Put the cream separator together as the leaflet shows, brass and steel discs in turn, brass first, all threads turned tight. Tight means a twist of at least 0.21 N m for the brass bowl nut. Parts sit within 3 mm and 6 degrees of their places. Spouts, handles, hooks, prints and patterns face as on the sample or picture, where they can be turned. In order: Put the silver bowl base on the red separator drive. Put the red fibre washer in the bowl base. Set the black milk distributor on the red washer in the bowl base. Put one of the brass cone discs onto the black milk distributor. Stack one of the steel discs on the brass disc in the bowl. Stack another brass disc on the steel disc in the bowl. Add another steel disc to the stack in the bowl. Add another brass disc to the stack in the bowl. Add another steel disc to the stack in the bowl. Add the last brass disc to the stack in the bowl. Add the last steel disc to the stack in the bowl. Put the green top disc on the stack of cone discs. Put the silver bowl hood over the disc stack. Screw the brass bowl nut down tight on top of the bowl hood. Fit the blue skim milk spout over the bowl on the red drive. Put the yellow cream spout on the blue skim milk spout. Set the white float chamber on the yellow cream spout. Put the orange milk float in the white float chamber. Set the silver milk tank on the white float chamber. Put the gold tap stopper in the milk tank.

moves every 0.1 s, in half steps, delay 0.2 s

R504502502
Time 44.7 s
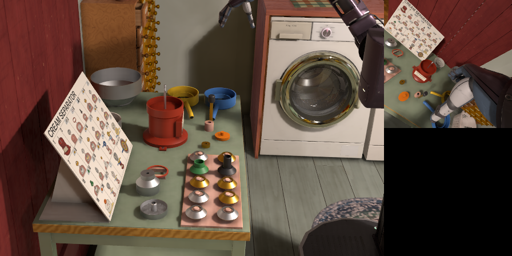C527 R535635685500600500400500505081t513490603i518589604m503590605r489590602l476588586e611596734

hold
Ri501500500r500491501l500498501
Rm501500500r500464495l502480506
Ri502500500m502500500r502447473l505455497
Rr502458456l506449473
Rr502481463l503469461
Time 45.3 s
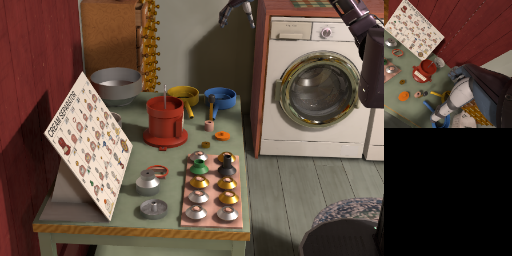C527 R535635685500600500400500505081t513490603i519589604m504590605r489564601l478574591e611596734

Rl502491469
Rl500500489
Rr500501496l501500496
Rr500500498 B501502500
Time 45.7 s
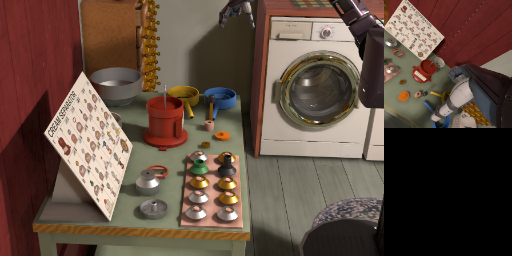C527 R535635685500600500400500505081t513489603i520589604m505590605r491533559l482532553e611596734

B505509500
Rr500500499 B510518500
B515527500
B519535501
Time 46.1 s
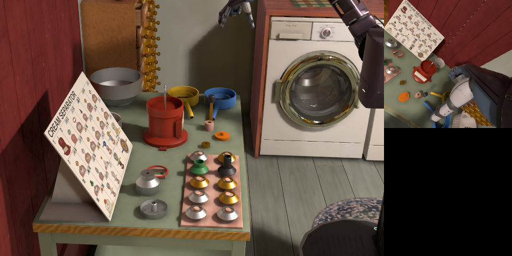C527 R535635684500600500400500505081t513489603i520589604m505590605r492533556l482532551e610596733

B523542501
B526548501
B528553501
B531558500
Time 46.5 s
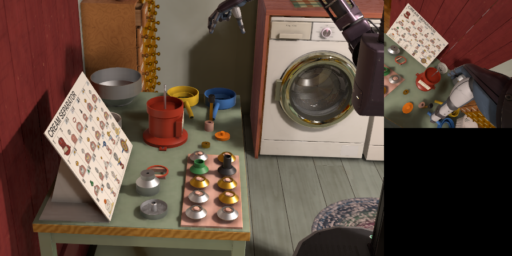C527 R525635668500600500400500505081t513489603i520589604m505590605r492533556l482532551e602596719

B533561501
B535563501
B534562501
B533561500
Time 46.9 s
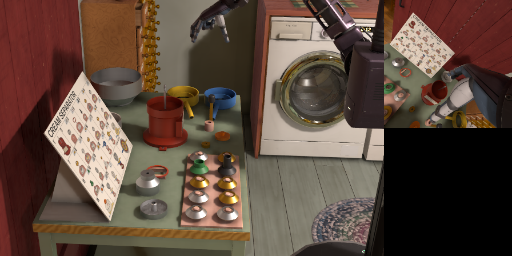C527 R510635644500600500400500505081t513489603i520589604m505590605r492533556l482532551e585597693

B532559501
B529554501
B527550501
B523543500
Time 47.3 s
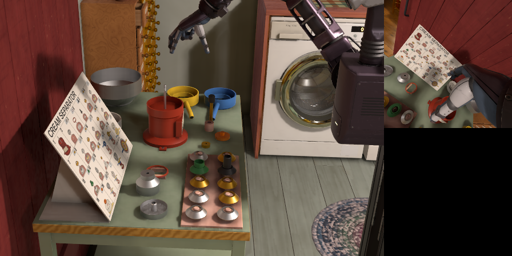C527 R495635619500600500400500504081t513489603i520589604m505590605r492533556l482532551e570597668

B519535500
B515527500
B511520500
B506511500
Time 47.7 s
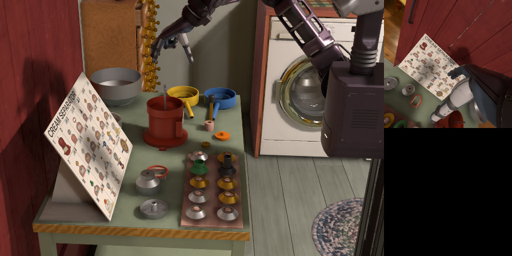C527 R485635602500600500400500504081t513489603i520589604m505590605r492533556l482532551e559597650

hold
hold
hold
hold
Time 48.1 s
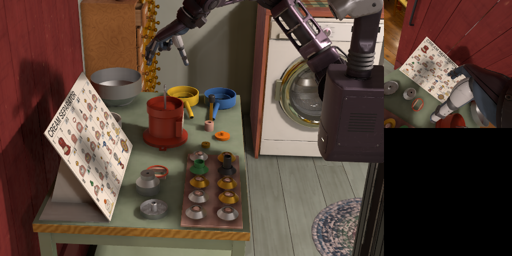C527 R483635598500600500400500504081t513489603i520589604m505590605r492533556l482532551e556597645

hold
hold
hold
hold
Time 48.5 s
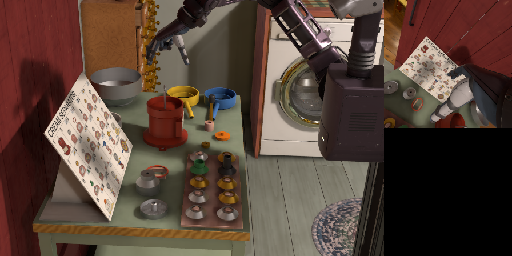C527 R483635599500600500400500504081t513489603i520589604m505590605r492533556l482532551e556597645

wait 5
R502498496
R503498494
hold
hold
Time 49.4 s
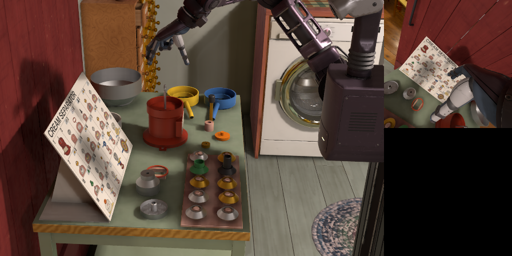C527 R483635599500600500400500504081t513489603i520589604m505590605r492533556l482532551e556597645

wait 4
R502496498
R502484498e500484500
R502466498e500466500
R502452496e500456500
R502446496e500456498
